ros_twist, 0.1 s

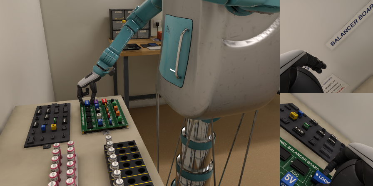R 386 -319 32, 4 10 -99, 100 -1 4, 9, tips 15 32 124, 15 66 125, 7 45 63. L 516 -36 506, 0 0 -100, -100 0 0, 96, tips 15 12 123, 21 -106 124, 4 -106 125. Base. Camera 397 654 476, -23 -89 -39, -97 25 0

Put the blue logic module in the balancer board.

right_twist: {linear: {x: 0.000, y: 0.000, z: 0.000}, angular: {x: 0.00, y: 0.00, z: 0.00}}
right_gripper: {position: 0.011}
right_thumb: {thumb_x: -0.001, thumb_y: -0.016, thumb_z: 0.000}
right_index: {index_x: 0.005, index_y: -0.015, index_z: 0.000}
right_middle: {middle_x: 0.000, middle_y: 0.000, middle_z: 0.000}
left_twist: {linear: {x: 0.000, y: 0.000, z: 0.000}, angular: {x: 0.00, y: 0.00, z: 0.00}}
left_gripper: {position: 0.096}
left_thumb: {thumb_x: 0.000, thumb_y: 0.000, thumb_z: 0.000}
left_index: {index_x: 0.000, index_y: 0.000, index_z: 0.000}
left_middle: {middle_x: 0.000, middle_y: 0.000, middle_z: 0.000}
cmd_vel: {linear: {x: 0.000, y: 0.000}, angular: {z: 0.00}}
